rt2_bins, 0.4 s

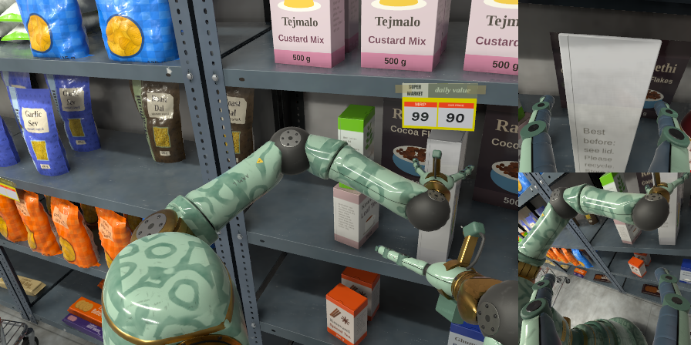R 345 -90 304, 9 93 -35, 90 -23 -38, 83, tips 0 -50 96, 0 49 97. L 583 165 247, 71 71 -5, 71 -71 0, 83, tips 0 50 96, 0 -49 97. Camera 53 -456 697, 23 84 -49, 94 -32 -10

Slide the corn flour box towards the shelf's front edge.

0 128 128 128 128 128 128 0 128 128 128 128 128 128 94 105 128 129 128 105 0 128 128 128 128 128 128
